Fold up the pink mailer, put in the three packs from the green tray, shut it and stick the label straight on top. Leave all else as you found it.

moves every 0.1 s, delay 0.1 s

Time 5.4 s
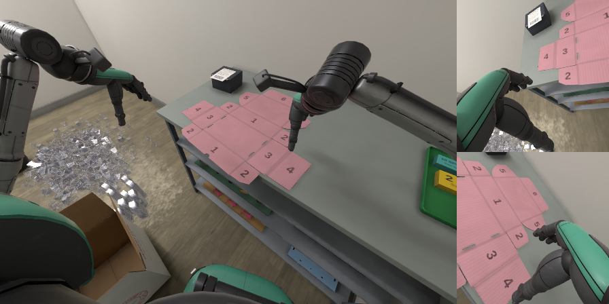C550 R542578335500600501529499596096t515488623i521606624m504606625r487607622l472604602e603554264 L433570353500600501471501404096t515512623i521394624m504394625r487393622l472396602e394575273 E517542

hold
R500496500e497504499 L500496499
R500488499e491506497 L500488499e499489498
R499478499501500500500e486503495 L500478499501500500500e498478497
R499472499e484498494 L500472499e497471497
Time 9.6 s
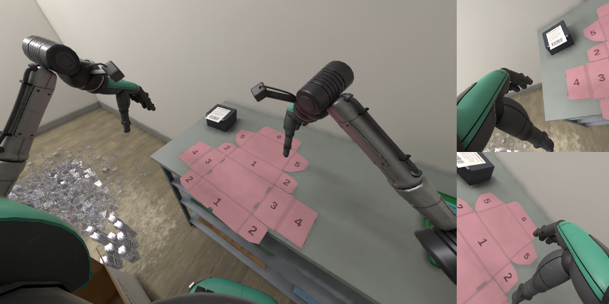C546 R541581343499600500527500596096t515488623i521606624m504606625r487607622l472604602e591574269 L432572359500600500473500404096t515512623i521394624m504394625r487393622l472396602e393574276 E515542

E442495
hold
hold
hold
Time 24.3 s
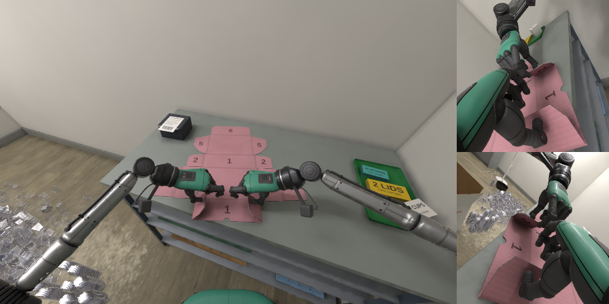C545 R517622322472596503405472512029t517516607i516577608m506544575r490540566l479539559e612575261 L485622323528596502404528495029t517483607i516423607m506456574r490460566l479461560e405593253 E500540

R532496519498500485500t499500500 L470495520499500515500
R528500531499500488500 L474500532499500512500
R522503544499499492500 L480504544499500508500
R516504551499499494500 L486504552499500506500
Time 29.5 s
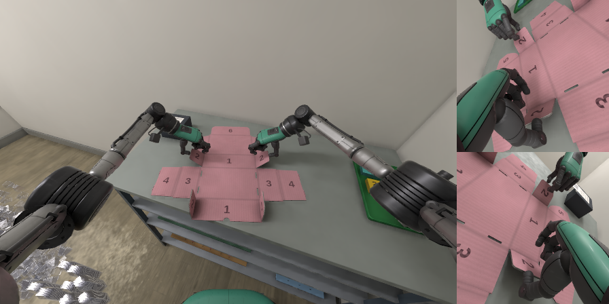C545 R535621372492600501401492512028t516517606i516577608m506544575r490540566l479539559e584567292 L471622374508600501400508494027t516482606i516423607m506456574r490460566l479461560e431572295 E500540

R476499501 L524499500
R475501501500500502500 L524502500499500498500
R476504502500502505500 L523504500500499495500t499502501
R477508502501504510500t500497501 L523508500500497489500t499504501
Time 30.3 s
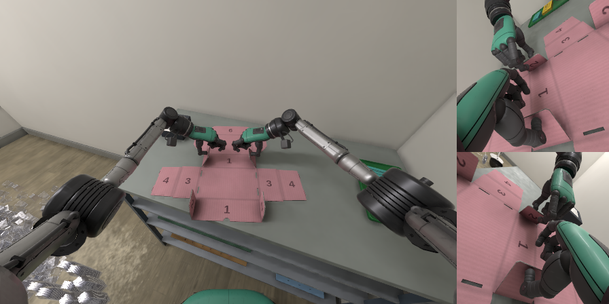C545 R518621372474597505405474517027t516519606i516577608m506544575r490540566l479539559e580573290 L488622373526596503404526489028t516483606i516423607m506456574r490460566l479461560e435578291 E500540

R492514500504506517500t500498501 L508514499503494483500
R494517500504506517500 L505518499503494483500t500501500
R497517501504505515500t500499500 L504517500503495485500
R498511500503503509500 L502511500502497491500t501500500
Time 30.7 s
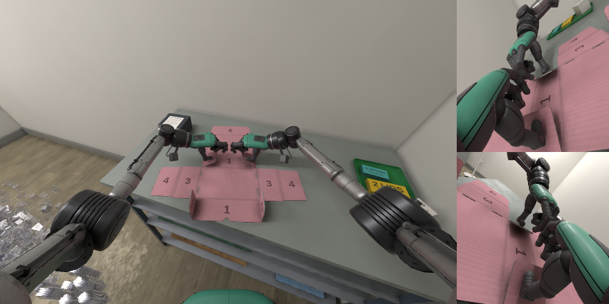C545 R515626373453587513416451523029t515516607i516577608m506544575r490540566l479539559e578581285 L492627374548587509414549483030t515484607i516423607m506456574r490460566l479461560e438583288 E500540

hold
R499505500
Rt502500500 Lt502499500
Lt502499499
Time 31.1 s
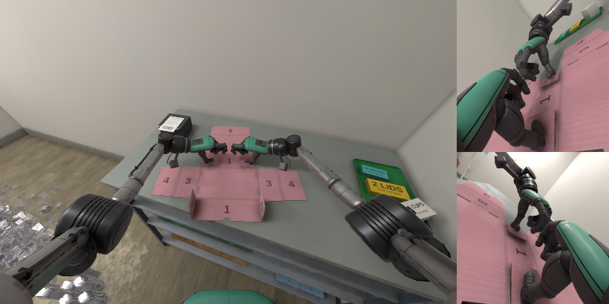C545 R514628374447583516420444523030t515516607i516577608m506544575r490540566l479539559e576583284 L492628374554583513419555482030t515485607i516423607m506456574r490460566l479461560e439585288 E500540

Rt502501500
Lt502499499
R499502500499499499500t502501499 L502502500499501501500t502499499
R499495499497497493500t501501499e506489506 L502495499498503507500
R500487499496495487500e510482511 L501487500497505513500
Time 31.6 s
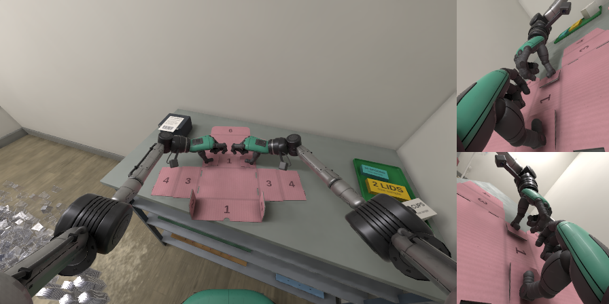C545 R514628373449585515419447523029t516517607i516577608m506544575r490540566l479539559e577582285 L492629374552585512417553482028t516483606i516423607m506456574r490460566l479461560e438584287 E500540

R506481500496494483500 L495481500497506516500e490485510
R511484498496494482500 L488483498497506517500
R517486497496494483500 L482485498498506518500t500501500
R523489493497494484500 L477489495498506517500t499501500
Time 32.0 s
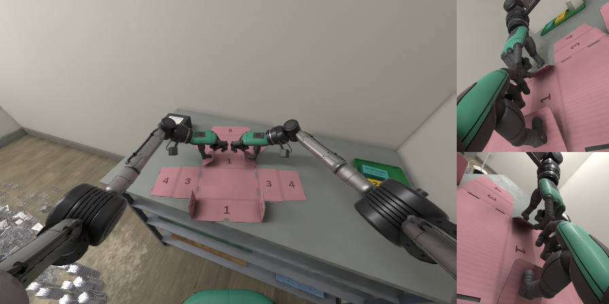C545 R517622372469595507407468519028t517517606i516577608m506544575r490540566l479539559e581573289 L489623373532595505406533488028t517482606i516423607m506456574r490460566l479461560e434578291 E500540

R532494487497494485500t499500500 L468494490498506515500
R533499476498495487500 L466500479498505512500
R522502462498497491500 L476502464499503509500
R515503455499499494500 L482503456499501506500
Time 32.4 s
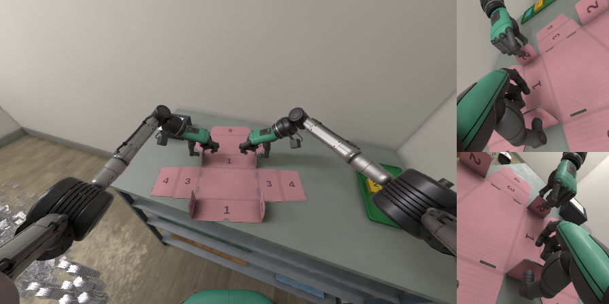C545 R530621365487599502402487513028t516517606i516577608m506544575r490540566l479539559e592571285 L476621367513599501401513494028t516483606i516423607m506456574r490460566l479461560e424580286 E500540

R525503463499499497500 L472502465500500504500
R540502476499500498500e532494476 L458502479
R549503484499500499500e529491478 L450503487499500501500
R551503486 L448504489
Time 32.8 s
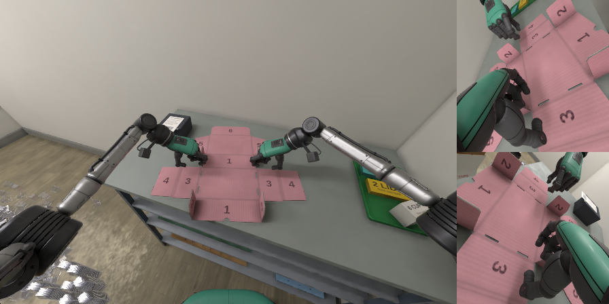C545 R542622352492600501401492513028t516517606i516577608m506544575r490540566l479539559e605570275 L463622355508600501400508494028t516483606i516423607m506456574r490460566l479461560e412583277 E500540

R552503486 L448504489
R549508486 L449508490
R545520489499500499500 L454519492
R536525493 L464525495
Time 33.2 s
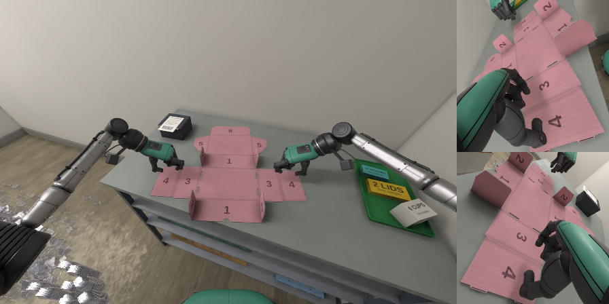C545 R559624347492600502401492512028t516517606i516577608m506544575r490540566l479539559e612568268 L445624351508600501400508495028t516483606i516423607m506456574r490460566l479461560e405582271 E500540

R520518497 L481519497
L494506500500500501500
L500500500
hold
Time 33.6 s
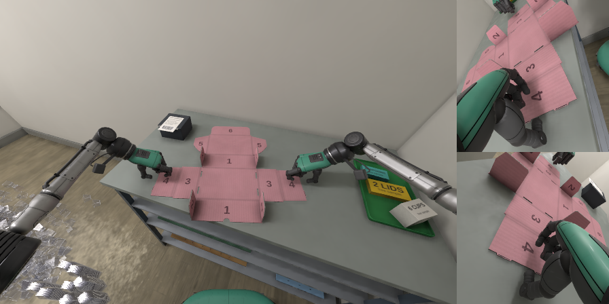C545 R569631345493600501401493513028t516517606i516577608m506544575r490540566l479539559e613569265 L436631349508600500400508495028t516483606i516423607m506456574r490460566l479461560e403582269 E500540

hold
hold
R500505499 L500505499
R500510498 L499510499
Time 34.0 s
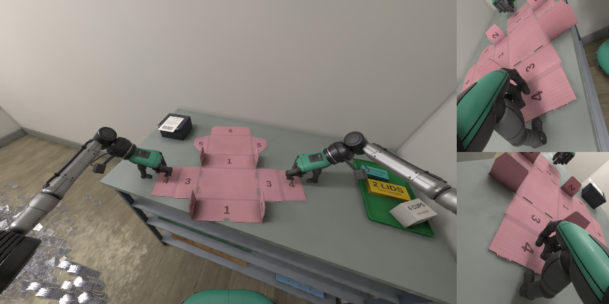C545 R569631345493600501401493512028t516517606i516577608m506544575r490540566l479539559e613569265 L436631350507600500400507495028t516483606i516423607m506456574r490460566l479461560e403582269 E500540

R500514497 L499513498
R500512498 L499512498
R501508498 L499508498500501500500
hold
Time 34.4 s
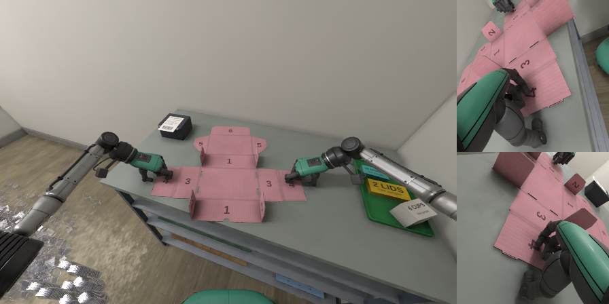C545 R569635344493600501401493513028t516517606i516577607m506544575r490540566l479539559e612571265 L435636349507600501400507495028t516483606i516423607m506456574r490460566l479461560e404583269 E500540

Rt500499500 L500503500
hold
hold
R494502500 L506502500t500501501
R489501500t501499500 L511501500
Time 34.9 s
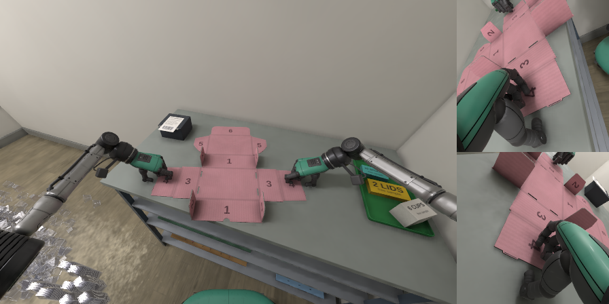C545 R569635344493600501401493513028t516518606i516577607m506544575r490540566l479539559e612571265 L435636349507600501400507495028t516482606i516423607m506456574r490460566l479461560e404583270 E500540

R487501500 L513501499t500501501
R490501501i499500500 L511501499
Lt500501500
R496500500t500499500 L503501500
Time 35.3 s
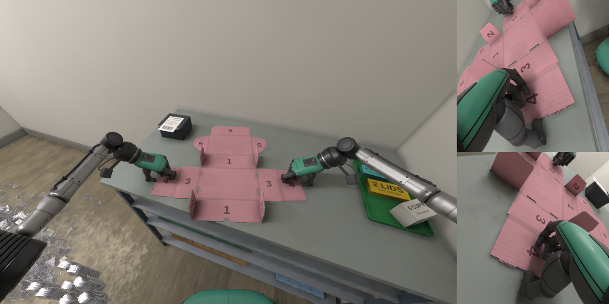C545 R565635345494600501401494513029t517516607i516577607m506544575r490540566l479539559e611571266 L439635349506600501400506495029t516484607i516423607m506456574r490460566l479461560e405584269 E500540

R497497500 L503497500
R497492500e504494500 L503493500
R497487500t500501500 L503487500e495496500
R496483500 L504483500t500498499
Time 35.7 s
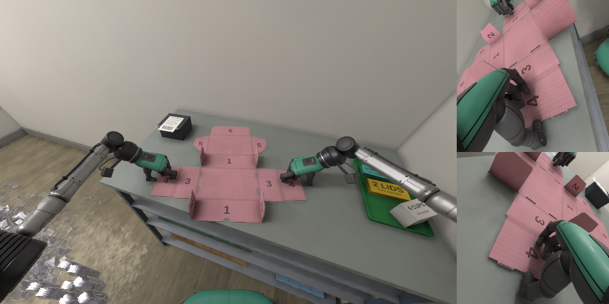C545 R565633344494600501401494513030t516515607i516577607m506544575r490540566l479539559e613569266 L440634349507600500400507495031t516485607i516423607m506456574r490460566l479461560e404583269 E500540

R494481500t500502499 L506480500
R491481500t500503499 L509481499t500497499
R487481500 L512481500t500496498
R484481500t499504498 L516481500
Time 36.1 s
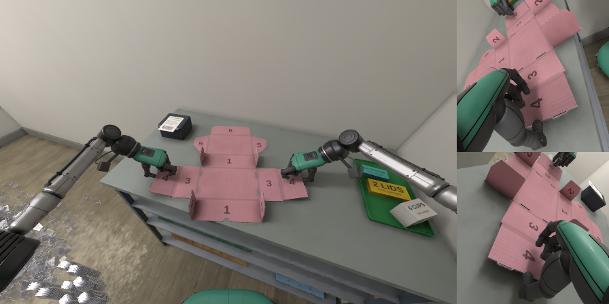C545 R563626344494600501401494513031t517514608i516577607m506544575r490540566l479539559e614567266 L441627349506600500400506495031t516485608i516423607m506456574r490460566l479461560e403582269 E500540

R481482500 L519482500
R478485500t499505497 L523485499t500496498
R475489501 L525489499
R477494501t500504498 L523494499t500497499
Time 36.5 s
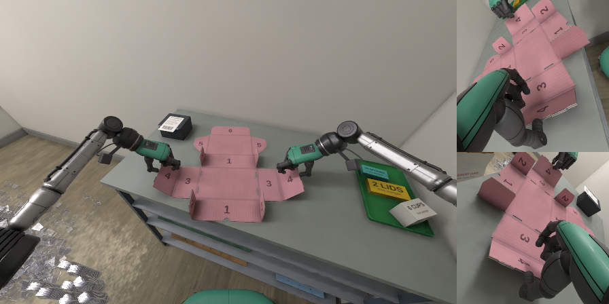C545 R557619345494600501401494513028t516517606i516577607m506544575r490540566l479539559e613566268 L447619349506600501400506495028t516483606i516423607m506456574r490460566l479461560e403581271 E500540

R491503500 L508503500
R509511500 L491511501
R519517500t500499500 L481517501t499501500
R519520500t500497501 L481520501
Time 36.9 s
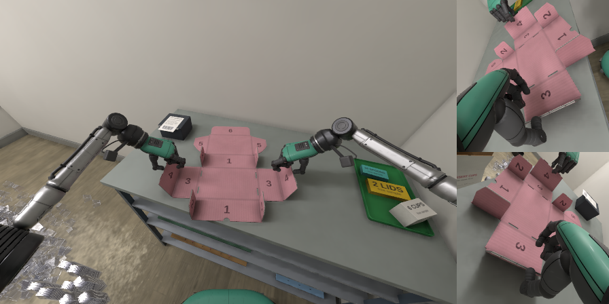C545 R556618345494600501401494513024t516521605i516577607m506544575r490540566l479539559e613567268 L448619349506600501400506495026t516481606i516423607m506456574r490460566l479461560e403581271 E500540

R517521500t499497501 L483521501t499501500
R516520500500500502500 L484519501t500501500
R515506500500500505500t499499500 L486506501500500495500
R513489499501500509500 L487489501501500491500
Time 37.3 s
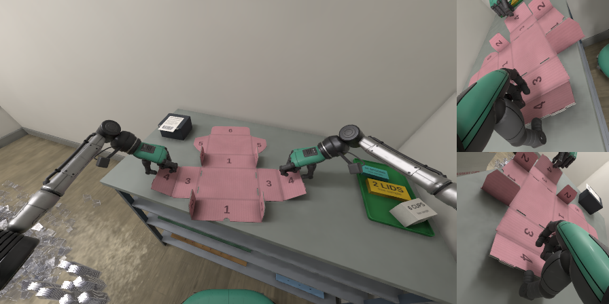C545 R563625344492600501401492513028t516517606i516577607m506544575r490540566l479539559e614568265 L441626349507600500400507495028t516482606i516423607m506456574r490460566l479461560e403582269 E500540

R510471499502500513500t500499500 L490470500501500486500t500501500
R504460499502500516500t501500500e508491492 L495460499501500484500
R499453500502500517500 L501453500501499483500
R496454500502500516500 L504455500500500485500
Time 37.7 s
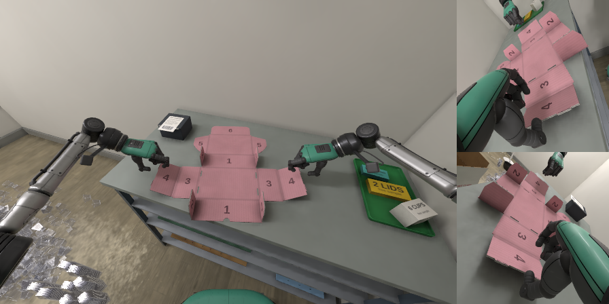C545 R566616344477597503404477512028t516517607i516577607m506544575r490540566l479539559e616566262 L438616349523597502403523496028t516483606i516423607m506456574r490460566l479461560e401581269 E500540

R496471500501500510500 L504470500500500490500
hold
R499499500
hold
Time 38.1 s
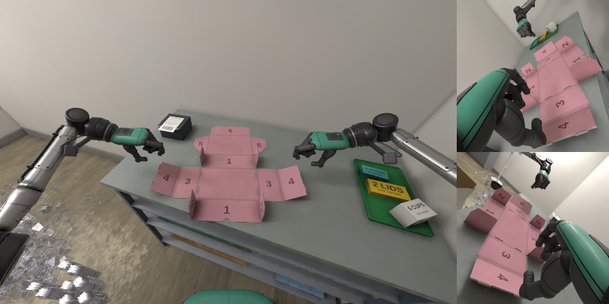C545 R564603344463593505408463512028t516517607i516577607m506544575r490540566l479539559e618565261 L440603349537593502407537496028t516483606i516423607m506456574r490460566l479461560e401580269 E500540

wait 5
Lt500501501i500499502m500501501
Lt502505508i500493511m500500512r500501505l500500501
Lt503513515i501482517m499491532r499499524l501502514
Lt498523515i503477514m498462547r497473550l499491538
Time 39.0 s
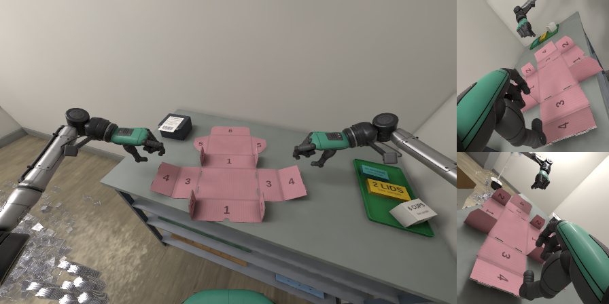C545 R564603344463593505408463512028t516517607i516577607m506544575r490540566l479539559e618565261 L440604349537593502407537495030t516484608i516421611m506457577r490461567l479461560e401580269 E500540

Lt498523509i504483507m498440538r498439549l493459547
Lt499516502i504493501m499447519r499440531l491438530
Lt500506500i503496499r500457506l494448508
Lt499503499m500489499r500483498l498472495
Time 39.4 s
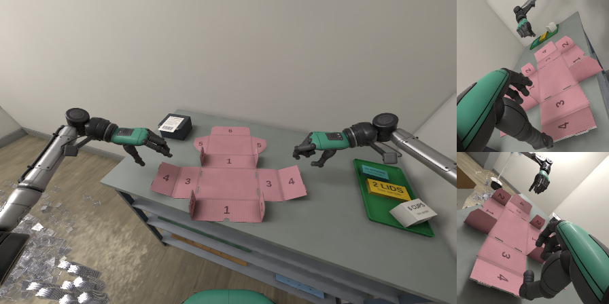C545 R564603344463593505408463512028t516517607i516577607m506544575r490540566l479539559e618565261 L440604349537593502407537495096t516510623i520398625m504400626r488405623l472415609e401580269 E500540

Lt499502500r500492498l501490496
Ri500501501 Li500499500l500494496
Rt501498505i500504507m500499505r500500502 Lr500498500
Rt502490513i501513515m499503523r500497513l501497506
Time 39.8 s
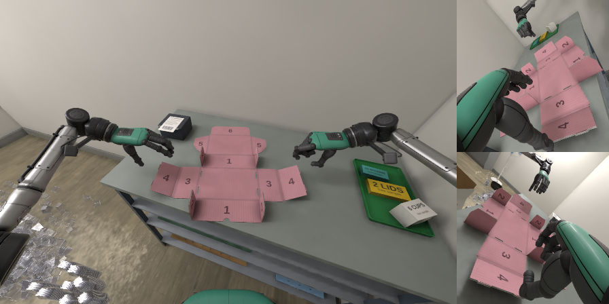C545 R564603344463593505408463512028t516517607i516577608m506544575r490540566l479539559e618565261 L440604349537593502407537495096t515513623i521394624m504394625r488394621l472398603e401580269 E500540

Rt499480516i502523515m498526543r498514542l501502529
Rt498476512i504521510m498552545r495542554l497528547
Rt500480504i504512503m499558527r497567540l492557539
Rt500491500m500534509r499555516l491562515
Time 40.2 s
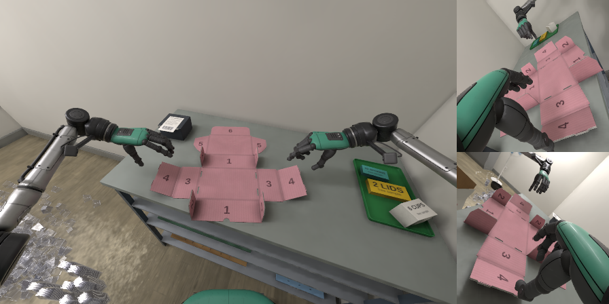C545 R564603344463593505408463512069t516499623i518600624m504565617r488550606l480540588e618565261 L440604349537593502407537495096t515512623i521394624m504393625r488393622l471396602e401580269 E500540

Rt499496499i502503499m500518499r502526501l497538498
Rm500507499r501510498l500515495
Rl501506497 Ll501499500
Ri500501500
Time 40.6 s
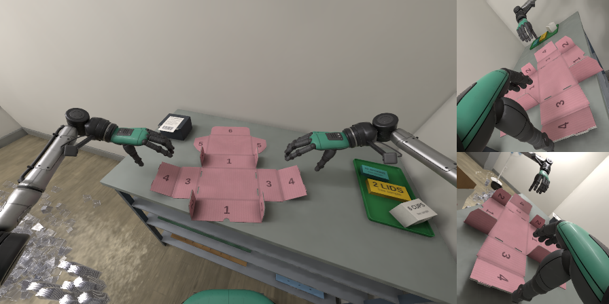C545 R564603344463593505408463512096t515488623i521606624m504605625r488604622l472601604e618565261 L440604349537593502407537495096t515512623i521394624m504393625r488393622l471396602e401580269 E500540

Rl500503498
R501501499500500501500t500508501i500491501m500496500r500496500l500497502 L498501500500500499500t500491501i500508501m500505500r500504500l500503502
R506506498502501503500t500511501i500488501m500490500r500490500l500492504 L494505499502499497500t500486501i500514501m500511500r500510500l500507504
R510511497504501504500t500513501i500488501m500488500r500488500l500490505 L490510498504499495500t500484501i500515501m500513500r500512500l500509505
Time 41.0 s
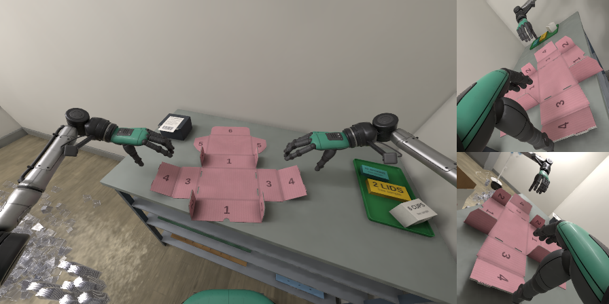C545 R564604344462592505408462512095t515492624i521601625m504604625r488604622l472601604e618565260 L440604349538593502408538495095t515508624i521399625m504396625r488395622l472396602e401580269 E500540

R513513496505501505500t500513500i500489500m500488500r500488500l500491504 L487513497505499495500t500487500i500513500m500513500r500512500l500508504
R513513496505502505500t500513500i500487500m500488500r500488500l500492503 L487513497505498495500t500487500i500513500m500513500r500512500l500510504
R513513497505502505500t500513500i500488500m500488500r500488500l500489502 L487514497504498495500t500486500i500512500m500512500r500512500l500511503
R512513497505502505500t500513500i500488500m500488500r500488500l500488501 L488514497504498495500t500486500i500512500m500512500r500512500l501511502
